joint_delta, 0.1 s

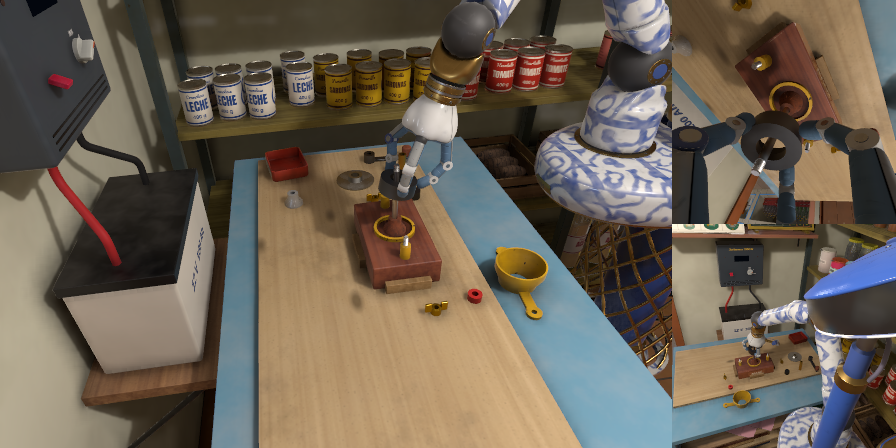R joints -2 27 25 99 -27 42 -79, 571 164 171, 31 0 -95, -47 87 -16, 56, tips 0 -41 146, 22 13 143, -33 23 146. Torso joints 554. Base. Camera 771 828 593, -9 -80 -60, -99 14 -5

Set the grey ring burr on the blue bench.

R511477516474524545475485t500516496i500500500m513479494 B500500500
